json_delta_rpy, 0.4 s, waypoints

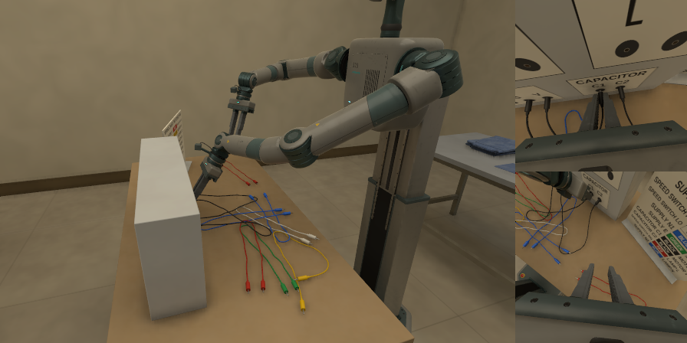R 494 -419 245, 31 18 -93, 50 -87 0, 34. L 732 -167 78, 55 0 -84, 0 -100 0, 12. Base. Camera 826 901 646, -30 -87 -40, -95 32 1

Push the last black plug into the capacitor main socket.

{"right": {"position": {"x": 0.4, "y": -0.3, "z": -0.3}}, "left": {"position": {"x": 9.3, "y": -0.5, "z": -0.3}, "rotation": {"roll": -0.1, "pitch": -0.2, "yaw": -0.1}, "grip": 0.00}, "base": {"forward": 0.1, "left": 0.1, "turn_left": 0.0}}
